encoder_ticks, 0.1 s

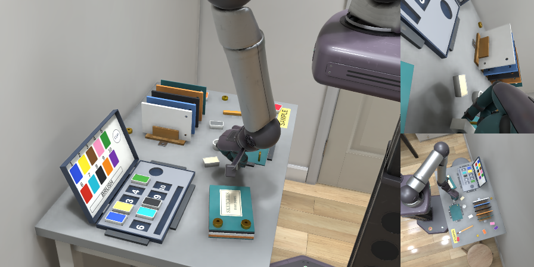R joints -51 88 -3 112 79 -44 -16, 304 55 34, -13 -49 -86, 97 -25 0, 5, tips 15 31 125, 16 57 126, 6 44 69, -10 41 61, -22 40 55. Torso joints 904. Base. Camera 27 931 705, 34 -77 -54, -90 -43 4
1467,3052,2017,3318,2943,1550,1868,5,15,31,125,16,57,126,6,44,69,-10,41,61,-22,40,55,904,0,0,2048

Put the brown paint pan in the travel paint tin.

1464,3030,2011,3338,2929,1551,1865,0,16,37,123,17,51,125,6,44,69,-10,41,61,-21,40,55,904,0,0,2048
